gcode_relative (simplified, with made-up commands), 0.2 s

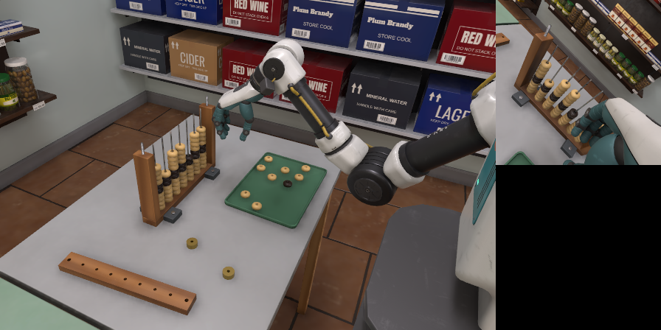R 553 -264 187, 0 1 -100, 96 27 0, 32, tips 15 24 125, 21 70 126, 4 70 126, -12 70 122, -28 72 109. Base. Camera 166 441 650, 36 -74 -57, -88 -46 4

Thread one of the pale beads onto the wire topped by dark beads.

G91 G1 X-15.8 Y-3.0 Z-44.7 A0.0 B0.0 C-3.0 S31.9
